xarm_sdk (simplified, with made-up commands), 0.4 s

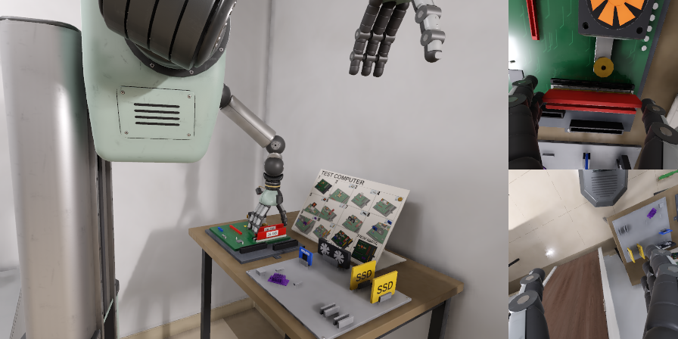R 385 -143 574, 0 0 -100, 0 100 0, 126, tips 0 -75 145, 23 74 147, 0 74 147, -23 74 147. L 398 522 65, -1 1 -100, 94 35 0, 126, tips 0 73 145, 23 -78 145, 0 -71 147, -23 -78 145. Base. Camera 91 -561 482, 21 96 -18, 98 -20 5
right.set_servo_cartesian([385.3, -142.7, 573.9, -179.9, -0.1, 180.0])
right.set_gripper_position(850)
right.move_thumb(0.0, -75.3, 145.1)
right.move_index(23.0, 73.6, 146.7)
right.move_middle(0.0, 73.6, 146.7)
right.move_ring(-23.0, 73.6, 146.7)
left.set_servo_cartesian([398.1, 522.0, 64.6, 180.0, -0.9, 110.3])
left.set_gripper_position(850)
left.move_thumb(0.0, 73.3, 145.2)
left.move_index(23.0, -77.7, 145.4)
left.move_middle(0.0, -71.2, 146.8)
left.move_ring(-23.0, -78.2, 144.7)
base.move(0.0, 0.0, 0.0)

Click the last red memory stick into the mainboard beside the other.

right.set_servo_cartesian([385.1, -142.7, 574.0, -179.9, -0.1, 180.0])
left.set_servo_cartesian([398.1, 522.4, 58.4, 180.1, -1.0, 110.3])
left.set_gripper_position(753)
left.move_thumb(0.0, 34.8, 151.2)
left.move_index(23.0, -77.6, 145.4)
left.move_middle(0.0, -12.9, 148.1)
left.move_ring(-23.0, -77.8, 144.8)
